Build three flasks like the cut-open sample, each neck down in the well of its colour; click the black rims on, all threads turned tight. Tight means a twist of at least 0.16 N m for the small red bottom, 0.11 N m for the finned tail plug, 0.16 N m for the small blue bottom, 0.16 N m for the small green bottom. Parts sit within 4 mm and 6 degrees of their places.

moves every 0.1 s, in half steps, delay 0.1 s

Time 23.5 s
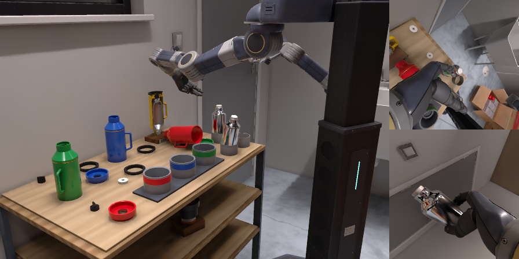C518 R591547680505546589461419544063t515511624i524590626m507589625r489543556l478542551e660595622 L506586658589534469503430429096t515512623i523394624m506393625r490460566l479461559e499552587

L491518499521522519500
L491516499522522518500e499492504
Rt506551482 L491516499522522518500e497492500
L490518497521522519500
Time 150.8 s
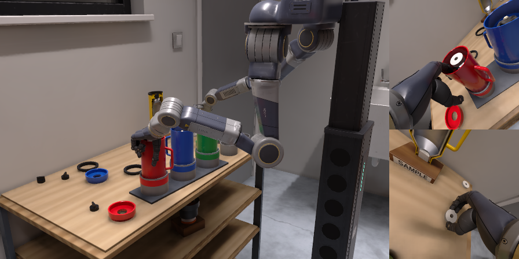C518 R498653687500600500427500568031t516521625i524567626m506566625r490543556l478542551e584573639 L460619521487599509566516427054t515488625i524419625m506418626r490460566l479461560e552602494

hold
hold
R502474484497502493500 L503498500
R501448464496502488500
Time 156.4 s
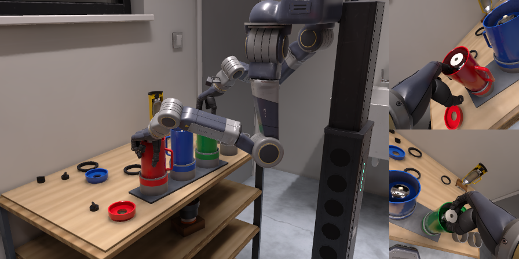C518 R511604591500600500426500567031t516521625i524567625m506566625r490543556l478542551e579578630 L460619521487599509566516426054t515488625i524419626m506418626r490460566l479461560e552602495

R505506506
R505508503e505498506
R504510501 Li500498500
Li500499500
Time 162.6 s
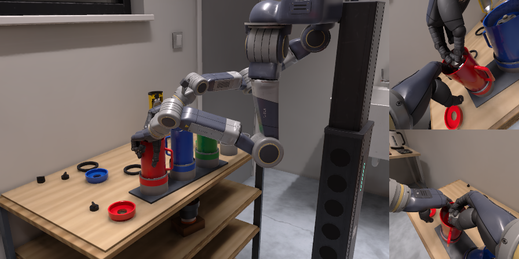C518 R466604534487585448401492512006t515536624i523557626m507556624r490540566l479540560e557571611 L460619521487599509566515427054t515488625i523419625m506418626r490460566l479461560e552602495

R507520500m499504503 L502490501
L502484501
L502480501
Rm500505504 L502476501e493500500
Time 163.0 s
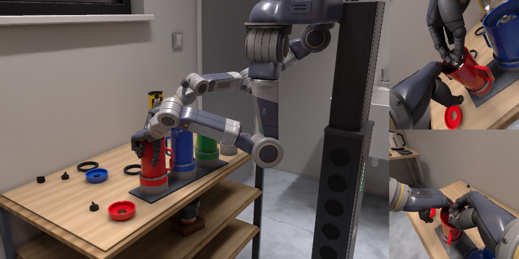C518 R466604534486584448401491512005t515536624i523557626m506555624r490540566l479540560e557571611 L460619521488599509566514426054t515488625i523419625m506418626r490460566l479461560e552602494

Rm500507504 L503472500
R507522500 L503470500
R507522500m500508504 L503476500i501497500
Rm500506504 L503486500i501497500
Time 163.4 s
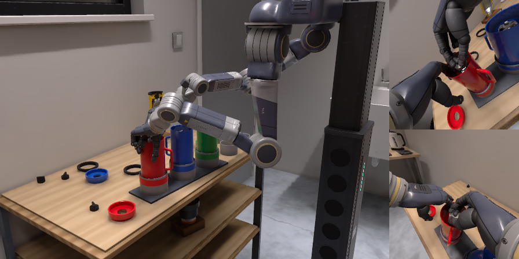C518 R466604534486584448401491512007t515536624i523557626m506558625r490540566l479540560e557571611 L460614521487599509566516427054t515488625i524418625m506418626r490460566l479461560e551601493

Li501499500
R505520503501502496500m499502503
hold
Rm499501502 Li500501500
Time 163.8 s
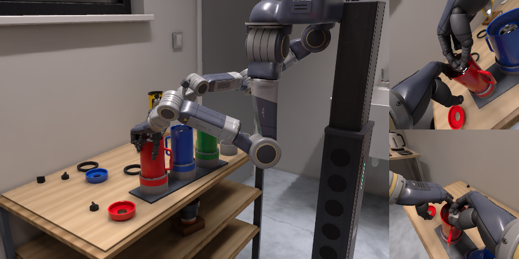C518 R466604534485584448401491512008t515536624i523557626m507560626r490540566l479540560e557572611 L460613521487599510566516427055t515488625i524417625m506418626r490460566l479461560e550601492

L504498501
Rm499501501 L503492500i500502501e496500502
L502484501
Rm499500501 L502480501i500502500
L501478498
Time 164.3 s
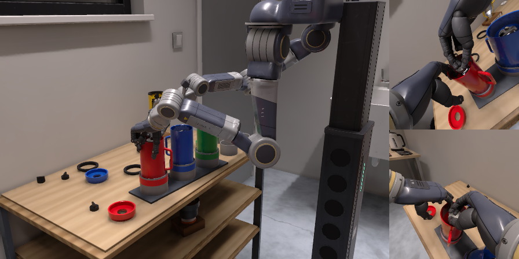C518 R466604534485584448401490512008t515536624i523557626m507560626r490540566l479540560e557572611 L460612521487599510566516427054t515488625i524418626m506418626r490460566l479461560e549601492

R506508499m499499501 L501474498
R506496502 L502470501i500499500
R507480507 L502468501
R506462512 L503468500
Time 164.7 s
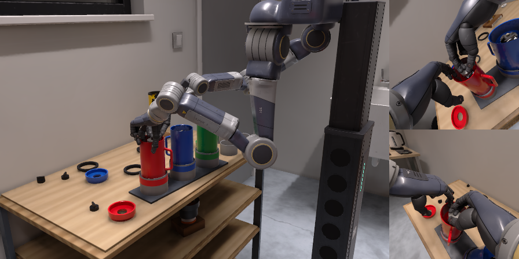C518 R466604534486584448401492513007t515536624i523557626m506558626r490540566l479540560e557571611 L460607521487599510566516427054t515488625i524419625m506418626r490460566l479461560e546601489

R507450515m501499499 L504468501
R510452514 L503470500
R510454514e493480517 L498472496
R508456513m500500499 L493476493
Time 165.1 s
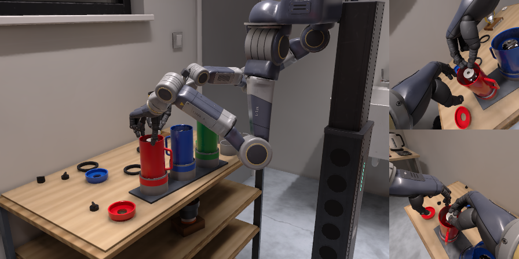C518 R467595537487585448401492513006t515536624i523557626m506557626r490540566l479540560e557569614 L460600521487599510566516427054t515488625i524419625m506418626r490460566l479461560e542599485

R504474508 L495486494
L500496497
hold
R504498501
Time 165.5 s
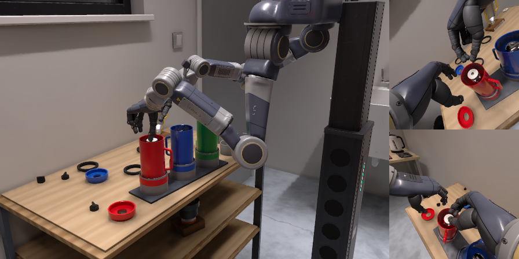C518 R468589539487585448401493513006t515536624i523557626m506557625r490540566l479540560e556567616 L458596520487599510566516427054t515488625i524419625m506418626r490460566l479461560e538598481

hold
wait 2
L504500501
R503498500
L504498501
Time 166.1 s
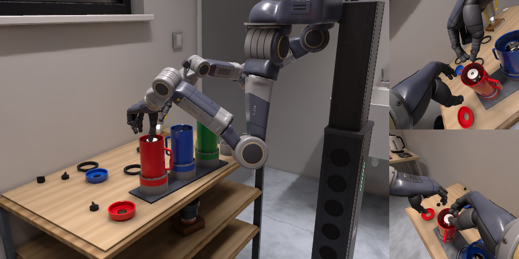C518 R468589539487585448401493513006t515536624i523557626m506557625r490540566l479540560e556567616 L458597520487599510566516427054t515488625i524419625m506418626r490460566l479461560e539598482

hold
hold
Le499496484
Le500488466
Le500482451
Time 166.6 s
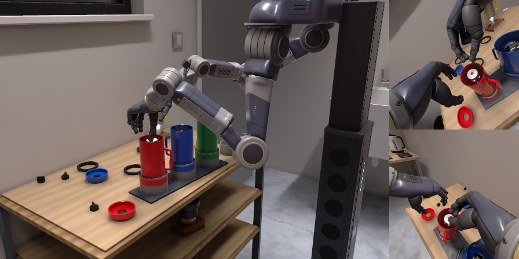C518 R468589539487585448401493513006t515536624i523557626m506557625r490540566l479540560e556567616 L459597520487599510566516427054t515488625i524419625m506418626r490460566l479461560e539598480

Le501478444
Le498472440
Le498466437
Le497460434
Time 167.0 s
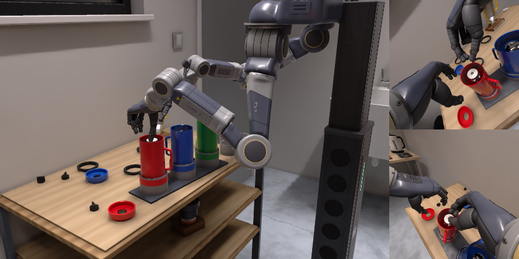C518 R468589539487585448401493513006t515536624i523557626m506557625r490540566l479540560e556567616 L459597520487599510566516427054t515488625i524419625m506418626r490460566l479461560e539593469

Le493454434
Le492448435
Le489442436
Le487436439
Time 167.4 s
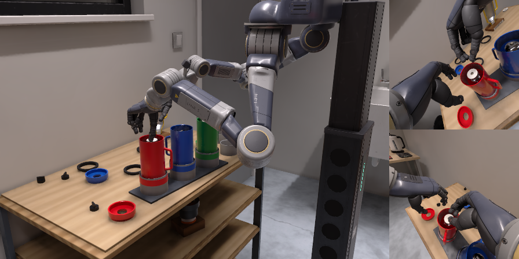C518 R468589539487585448401493513006t515536624i523557626m506557625r490540566l479540560e556567616 L458597520487599510566516427054t515488625i524419625m506418626r490460566l479461560e538583454

Le486430444
Le485426448
Le481422454
Le479420461
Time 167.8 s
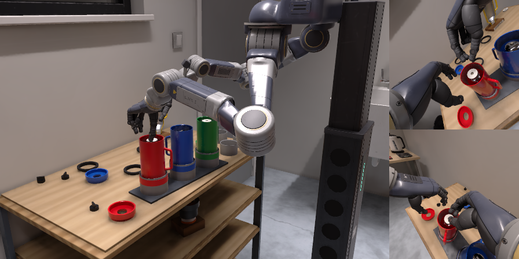C518 R468589539487585448401493513006t515536624i523557626m506557625r490540566l479540560e556567616 L458596520487599510566516427054t515488625i524419625m506418626r490460566l479461560e535567441

L504498501e481436474
Le491468489
hold
L503498500500500500500
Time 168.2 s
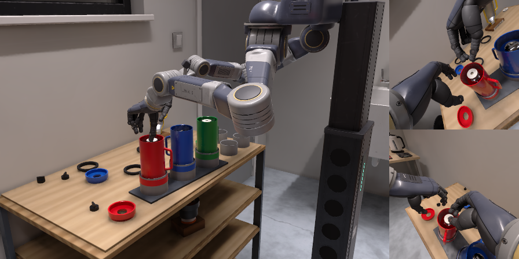C518 R468589539487585448401493513006t515536624i523557626m506557625r490540566l479540560e556567616 L459597520487599510566516427054t515488625i524419625m506418626r490460566l479461560e532554435

hold
Rt500498500i500502499m500502500 L503500500t500502500i500498500m500498500
R506482512503500502500t500490500i500510499m500510500 L492522487501496496500t500510500i500490500m500490500
R511462525507498507500t500482500i500519500m500518500 L479550468500494490500t500518500i500482500m500482500
R524460549514496512500t500476500i500524500m500524500 L470570456499490487500t500522498i500482499m500478499
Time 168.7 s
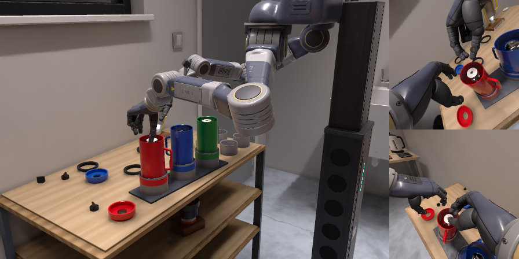C518 R468587540487585449401492513012t515533624i523560625m506560625r490540566l479540560e556566617 L458599519488599510567515427060t515490625i524415626m506415626r490460566l479461560e532555435

R538472574521496515500t500473500i500526500m500526500e535498557 L466582451496486488500m500485499
R547488590523494516500t500473500i500526500m500526500e549502566 L465586448495484489500i500493498
R548498595522494513500t500477499i500519500m500523500e558508563 L467586450493482493500i500496499
R546506594521492508500t500486498i500511499e563508557 L467586450492480494500
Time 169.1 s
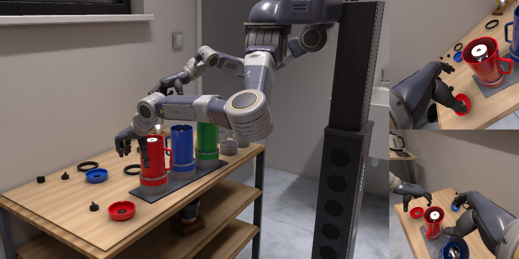C518 R475581555478589461402480507076t515502625i523593626m506592626r490540566l479540560e564566628 L450617508497600507575507434096t515512623i524397624m506394625r490460566l479461560e531559438

R544514593519492504500i500506499e567504555 L468586452492478497500
R542520593518492503500e569502551 L475582460494480498500
R542522593516490502500e572500547 L482572470493484500500
R540526592514490500500e573496542 L492546484494490501500
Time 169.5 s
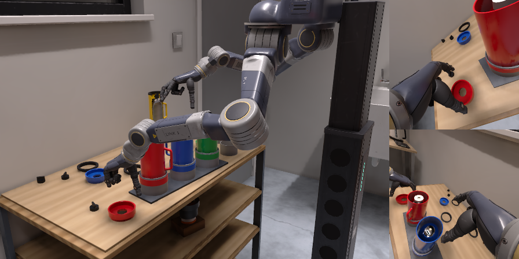C518 R483584574476593472403475500096t515488623i524605624m506606626r490540566l479540560e579568641 L444634498500600503583501445096t515512623i524394624m506394625r490460566l479461560e529566442

R540530592514490500500e572492537 L498516496
R538534591514490498500
R537536590512490496500
R535542589511490495500
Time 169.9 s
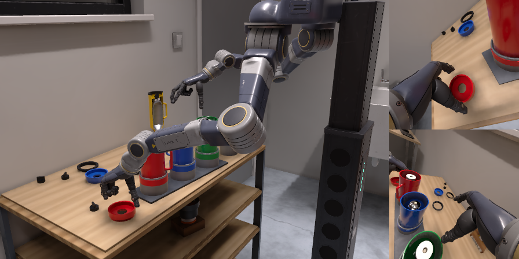C518 R493591597477596482404475488096t515488623i523604625m506606625r490540566l479540560e596567649 L441642495500600500587500450096t515512623i524394624m506394625r490460566l479461560e528568444

R533546588511490495500e553484518 L503498500
R533550585512488494500
R531554584510488493500
R529558580509488494500
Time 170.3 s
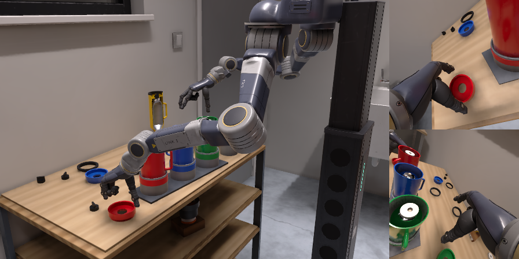C518 R499600615481597488404479480096t515488623i523604625m506606625r490540566l479540560e608564652 L441642495500600500587500450096t515512623i524394624m506394625r490460566l479461560e528568444

R529564577509486494500
R527570573509484491500
R523576568510484490500
R518582557510484490500e483512493
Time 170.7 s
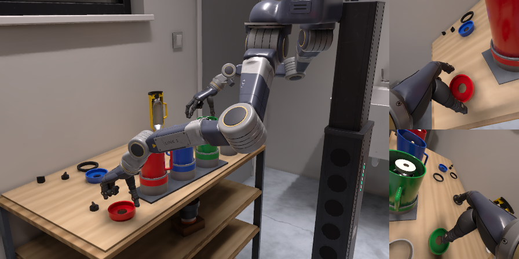C518 R507617635489599493406487468096t515488623i523604625m506606625r490540566l479540560e613566652 L442642495500600500587500450096t515512623i524394624m506394625r490460566l479461560e528568444

R515588548509484491500e474514491
R511584533507484490500e466516488
R507574517507486490500e463514486 L501498498500498500500
R504548505506490495500
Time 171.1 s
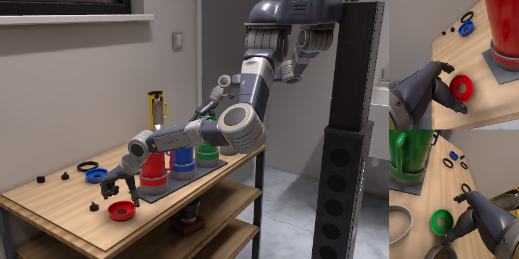C518 R510636646497600498410497456096t515488623i523604625m506606625r490540566l479540560e608569649 L441642495500600500587500450096t515512623i524394624m506394625r490460566l479461560e528569444

R502518501
hold
R503498500500500500500
hold
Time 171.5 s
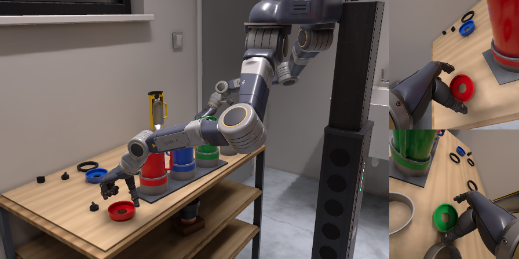C518 R510642647500600500412500452096t515488623i523604625m506606625r490540566l479540560e605571648 L441642495500600500587500451096t515512623i524394624m506394625r490460566l479461560e528569444

hold
hold
L502518501
L500536500
L502538501
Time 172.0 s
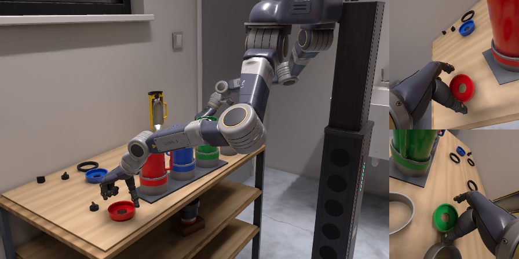C518 R510642647500600500412500452096t515488623i523604625m506606625r490540566l479540560e605571648 L441644495500600500587500451096t515512623i524394624m506394625r490460566l479461560e528569445

L502528501
L503514500
L503504500
hold
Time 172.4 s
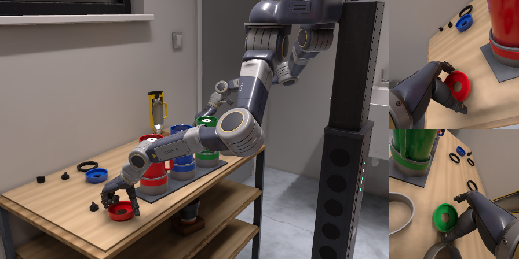C518 R510642647500600500412500452096t515488623i523604625m506606625r490540566l479540560e605571648 L441650495500600500587499451096t515512623i524394624m506394625r490460566l479461560e528572447

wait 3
L500498500
L500496500
hold
hold
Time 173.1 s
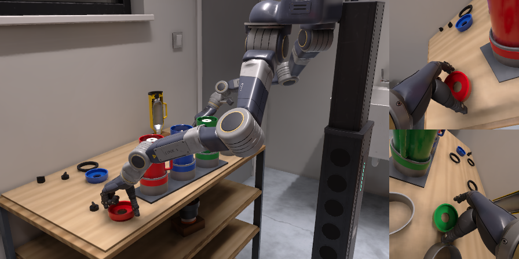C518 R510642647500600500412500452096t515488623i523604625m506606625r490540566l479540560e605571648 L441651495500600500587500451096t515512623i524394624m506394625r490460566l479461560e527572447

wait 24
Lt500490501i500510501m500506500
hold
Lt500492501i500508501m500506500
Lt500493500i500507500m500506500
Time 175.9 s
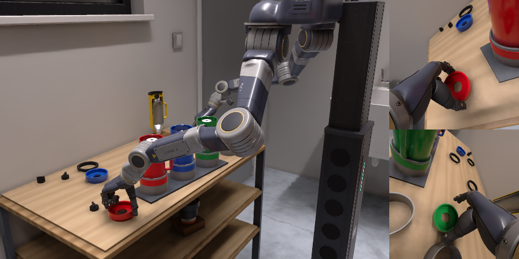C518 R510642647500600500412500452096t515488623i523604625m506606625r490540566l479540560e605571648 L441650495500600500587500451087t515504624i524404625m506399625r490460566l479461560e527572447

Lt500498500i500502500m500506500
Lm500505500
Lt500497501i500503501m500501501
Lt500479501i499512501m500508500r500500498l500500499
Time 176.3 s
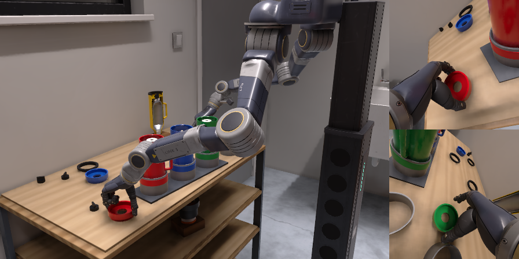C518 R510642647500600500412500452096t515488623i523604625m506606625r490540566l479540560e605571648 L441651495500600500587500451084t515503624i524405625m506404625r490460566l479461560e527572447

Lt501460498i499520501m500517499r500500497l500500497
Lt503448491i498527499m500524497r500500497
Li498527499r500500497l501500497
Li497528499r500500497l501499497
Lt504451491r500500497
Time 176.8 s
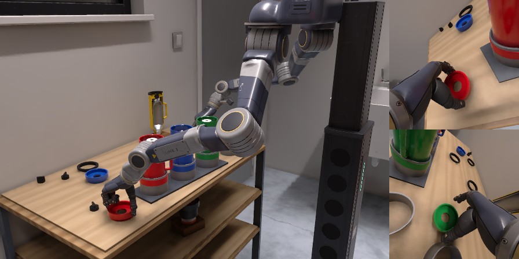C518 R510642647500600500412500452096t515488623i523604625m506606625r490540566l479540560e605571648 L441650495500600500587500451079t515499624i525405625m506405625r490460563l479461557e527572447

Lr500500497l500500498
L503478500500496500500m500524497r500499497l500500498
L502444501497490500500
L505416503494484501500
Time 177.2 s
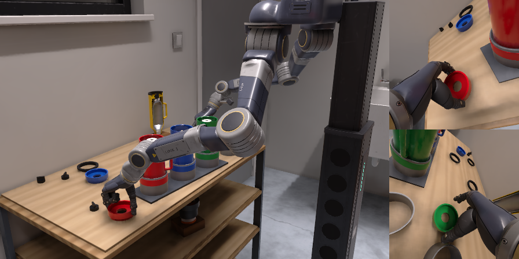C518 R510642647500600500412500452096t515488623i523604625m506606625r490540566l479540560e605571648 L441649495500600500588500452079t515499624i524405625m506405625r490460559l479460554e528572447

L507400507492478501500r500499498l500499499e505486486
L506394509492472501500e496488492
L508396513492468501500e486490500
L512398521492468501500r499499499l500499499e475490504
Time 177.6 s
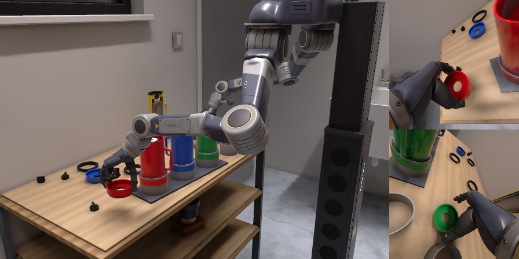C518 R510642646500600500412500452096t515488623i523604625m506606625r490540566l479540560e605571648 L442628497499600495594499467079t515499624i524405625m506405625r490459557l479459552e530569444

L519400528493468503500e461490509
L525408540496468502500e450490516
L531416554496468502500
L539430567499468502500
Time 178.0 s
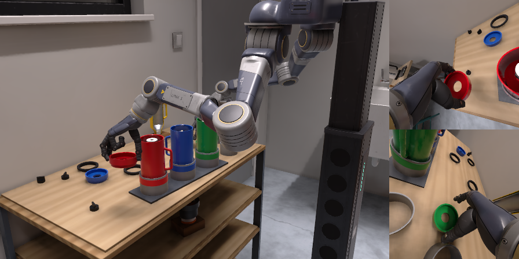C518 R510642646500600500412500452096t515488623i523604625m506606625r490540566l479540560e605571648 L445606502499599490600500492079t515499624i524405625m506405625r490458556l478458551e523567446

L545450578503470502500
L548468588506472502500e426506566
L550486592507474500500e431510576
L544500583510478500500e452520574
